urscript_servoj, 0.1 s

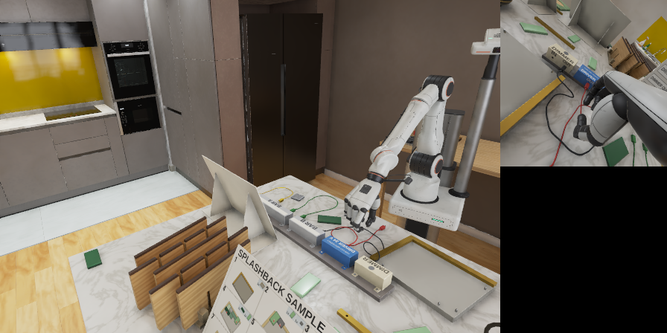R joints 17 -1 131 8 15 -17, 555 -114 63, 2 2 -100, 97 -25 1, 13, tips 24 42 154, 25 91 156, 9 61 105, -14 57 94, -30 55 85. Torso joints 491. Base. Camera 1623 164 795, -72 -57 -40, -60 80 -4
servoj([0.2938, -0.0218, 2.2901, 0.1474, 0.2555, -0.2912])
rq_move(231)
set_thumb([0.024, 0.042, 0.154])
set_index([0.025, 0.091, 0.156])
set_middle([0.009, 0.061, 0.105])
set_ring([-0.014, 0.057, 0.094])
set_little([-0.030, 0.055, 0.085])
set_torso([0.491])
set_base([0.000, 0.000, 0.0000])

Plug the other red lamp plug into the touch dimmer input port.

servoj([0.3371, -0.0212, 2.2916, 0.4825, 0.3071, -0.7457])
rq_move(230)
set_index([0.024, 0.092, 0.157])
set_middle([0.008, 0.062, 0.105])
set_ring([-0.014, 0.057, 0.093])
set_little([-0.030, 0.055, 0.084])
set_base([0.000, 0.000, -0.0001])
